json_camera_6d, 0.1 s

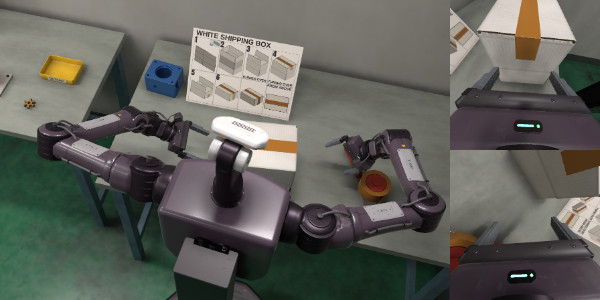R 396 29 1793, -56 19 81, -56 -80 -19, 110. L -75 -11 1779, 85 36 39, -10 83 -55, 109. Base. Camera 1639, 3 -55 -84
{"right": {"position": [0.396, 0.029, 1.793], "rotation": [-0.612, 0.562, -0.557, -0.562, -0.804, -0.194], "gripper": 0.110}, "left": {"position": [-0.075, -0.011, 1.779], "rotation": [0.520, -0.426, -0.741, -0.102, 0.830, -0.549], "gripper": 0.109}, "base": [0.000, 0.000, 0.000]}

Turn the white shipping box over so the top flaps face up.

{"right": {"position": [0.382, 0.029, 1.789], "rotation": [-0.393, 0.768, -0.505, -0.687, -0.611, -0.394], "gripper": 0.110}, "left": {"position": [-0.075, -0.012, 1.778], "rotation": [0.520, -0.426, -0.741, -0.102, 0.830, -0.549], "gripper": 0.109}, "base": [0.000, 0.000, 0.000]}
